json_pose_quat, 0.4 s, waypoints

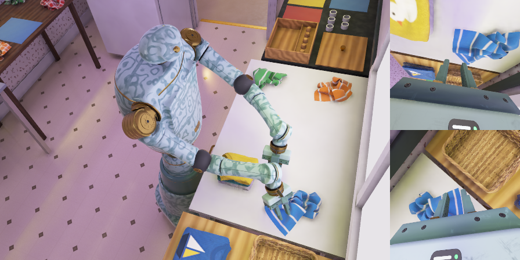R 611 -259 958, 40 -30 -87, -59 -80 0, 29. L 527 -92 963, 1 -43 -90, 100 1 1, 29. Base. Camera 626 -860 2279, -31 53 -79, 92 36 -11
{"right": {"position": [0.611, -0.259, 0.958], "rotation": [0.082, 0.918, -0.302, 0.242], "gripper": 0.029}, "left": {"position": [0.527, -0.092, 0.963], "rotation": [0.159, 0.688, 0.691, -0.154], "gripper": 0.029}, "base": [0.000, 0.000, 0.000]}

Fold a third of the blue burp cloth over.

{"right": {"position": [0.611, -0.259, 0.863]}, "left": {"position": [0.527, -0.091, 0.867]}}
